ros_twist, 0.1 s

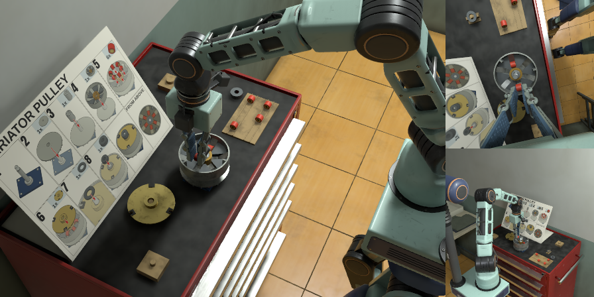R 489 162 112, 0 1 -100, -100 0 0, 13. Base. Camera 89 809 1085, 29 -55 -78, -89 -46 0

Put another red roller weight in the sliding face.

twist: {linear: {x: -0.004, y: -0.002, z: -0.022}, angular: {x: 0.00, y: 0.00, z: 0.00}}
gripper: {position: 0.007}
cmd_vel: {linear: {x: 0.000, y: 0.000}, angular: {z: 0.00}}
